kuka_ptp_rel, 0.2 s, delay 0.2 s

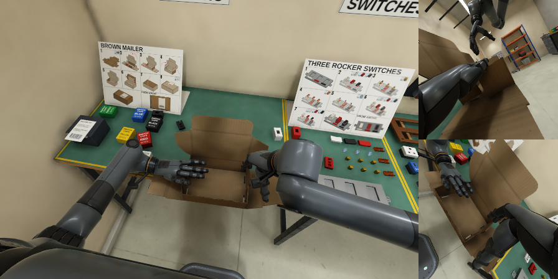R joints 32 60 -62 140 33 -76 56, 400 -79 988, -17 -7 -98, 88 44 -19, 96, tips 17 -13 122, 29 106 123, 6 107 124, -18 107 121. L joints 5 26 -8 77 104 -83 -91, 431 152 823, -7 -63 -77, -14 77 -62, 27, tips 58 -103 74, 33 -143 97, 6 -150 106, -22 -146 93. Torso joints 766. Base. Head 10 52. Camera 123 12 1514, 61 11 -79, 17 -98 0

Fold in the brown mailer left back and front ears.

R: PTP_REL {A1 -0.34, A2 0.48, A3 0.15, A4 0.37, A5 -0.11, A6 0.28, A7 0.02}
L: PTP_REL {A1 -0.34, A2 0.02, A3 -0.07, A4 0.68, A5 -0.12, A6 0.23, A7 0.24}
L: GRIP(25.4)
L: SET_thumb({thumb_x -0.6, thumb_y -0.9, thumb_z -0.1})
L: SET_middle({middle_x 0.0, middle_y 4.0, middle_z 4.0})
L: SET_ring({ring_x 0.1, ring_y 0.3, ring_z 1.3})
